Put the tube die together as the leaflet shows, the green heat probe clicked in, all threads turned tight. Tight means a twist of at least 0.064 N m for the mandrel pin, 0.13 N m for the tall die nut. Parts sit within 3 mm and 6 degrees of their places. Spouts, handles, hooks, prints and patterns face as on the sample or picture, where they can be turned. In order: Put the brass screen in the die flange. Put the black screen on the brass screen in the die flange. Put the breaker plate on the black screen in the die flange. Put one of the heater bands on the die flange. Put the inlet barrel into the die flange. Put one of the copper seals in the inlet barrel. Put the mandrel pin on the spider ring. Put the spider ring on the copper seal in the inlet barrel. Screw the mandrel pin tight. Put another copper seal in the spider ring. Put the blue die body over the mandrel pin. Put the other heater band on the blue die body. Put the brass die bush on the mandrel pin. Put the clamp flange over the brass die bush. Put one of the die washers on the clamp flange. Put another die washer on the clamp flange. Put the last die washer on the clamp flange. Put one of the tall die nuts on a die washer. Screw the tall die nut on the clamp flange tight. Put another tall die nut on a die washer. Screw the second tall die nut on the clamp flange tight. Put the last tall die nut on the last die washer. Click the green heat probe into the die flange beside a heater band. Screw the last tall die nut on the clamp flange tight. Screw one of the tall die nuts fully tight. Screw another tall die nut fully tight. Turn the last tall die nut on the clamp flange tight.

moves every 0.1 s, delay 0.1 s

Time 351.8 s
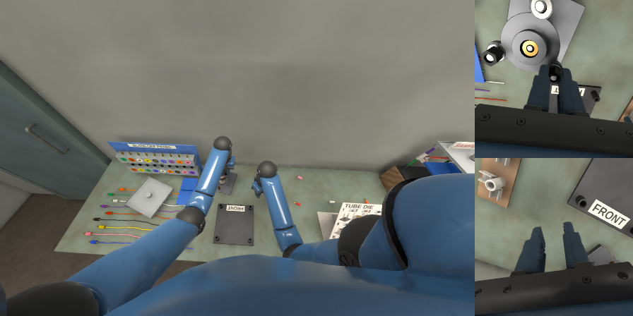C555 R530694332500600500418500443028e551656258 L485687359500600500599500488016e462639283

L499500500500500500508
hold
hold
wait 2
L501497500
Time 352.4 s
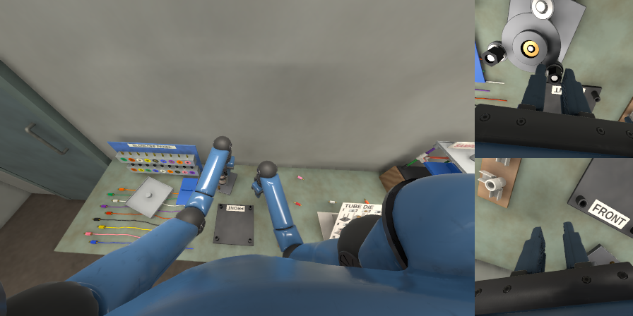C555 R530694332500600500418500443028e551656258 L485687359500600500599500488024e462639283

L501491499
L498485494501497500509
L495481486502491500500
L490485475503484499500
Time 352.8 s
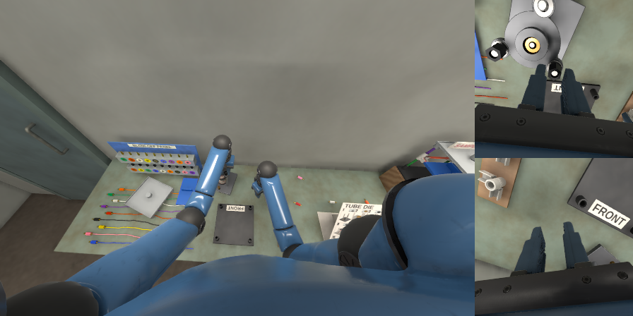C555 R530694332500600500418500443028e551656258 L484684358500600501599500490024e462640282

L486493466503477498500
L483505462501473498500
L482515463499473499500
L483520467498473500500
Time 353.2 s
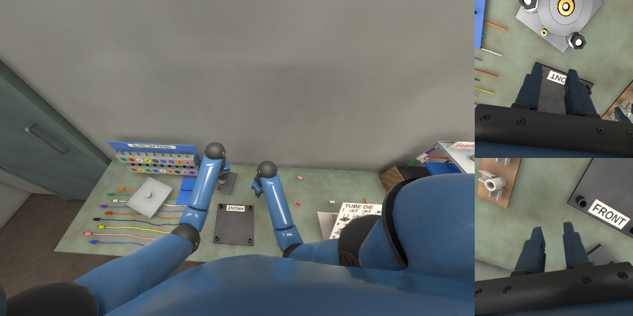C555 R530694333500600500418500443028e551656258 L479681345501600505598497522033e457648269

L485522471497474500500
L488519476496478500500
L492513484497485500500
L495507491498492501500
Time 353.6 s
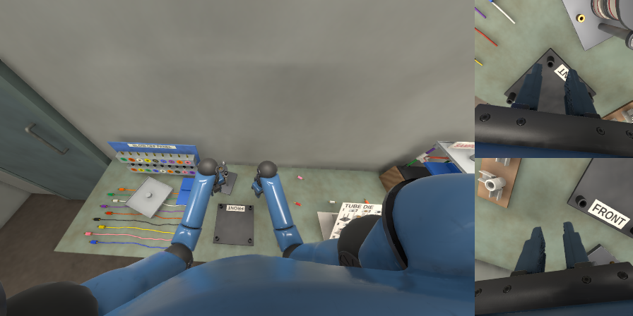C555 R530694332500600500418500443028e551656258 L473689332501600501582499557033e453653257

L498502497499497501500
L500500500500499500500
hold
hold
